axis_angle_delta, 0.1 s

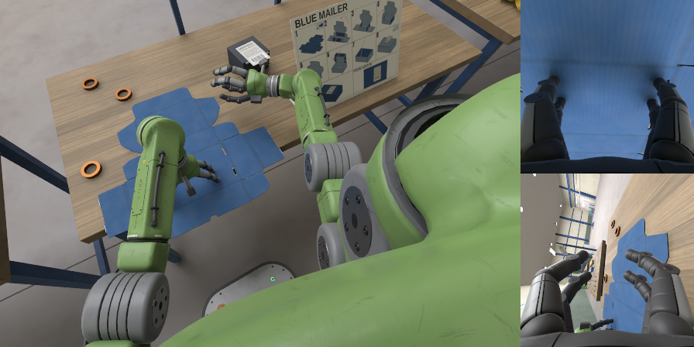R 659 -211 933, 65 74 -17, 10 -30 -95, 52, tips 18 -34 147, 18 34 147, -18 34 147, -18 -34 147. L 453 0 814, 1 0 -100, 0 100 0, 126, tips 18 75 146, 18 -76 146, -18 -75 146, -18 74 147. Base. Camera 87 -33 1488, 40 -22 -89, -48 -88 0

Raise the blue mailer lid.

right position: 0.1 0.0 0.0; rotation: -0.56 0.70 -0.45 0.1; gripper: 5.2; thumb: 0.0 0.0 0.0; index: 0.0 0.0 0.0; middle: 0.0 0.0 0.0; ring: 0.0 0.0 0.0
left position: -0.7 1.6 -0.8; rotation: -0.07 0.98 0.20 0.7; gripper: 11.9; thumb: 0.1 -0.3 0.1; index: 0.0 0.7 0.3; middle: 0.0 0.5 0.2; ring: 0.0 -0.1 0.0
base: 0.0 0.0 0.0
